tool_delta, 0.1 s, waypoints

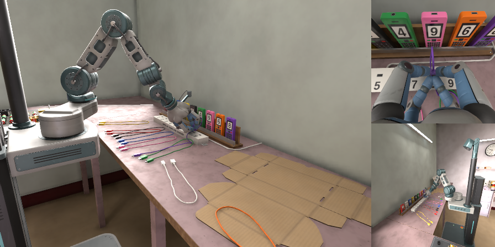R 33 361 1093, 57 75 34, -8 46 -88, 8, tips 0 -20 154, 18 0 154, 0 8 151, -8 0 151. Base. Camera 416, 0 30 95, 100 -1 0

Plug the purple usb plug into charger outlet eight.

R498500497500498497492t500530480i456498461m500464465r536500465 B500500500
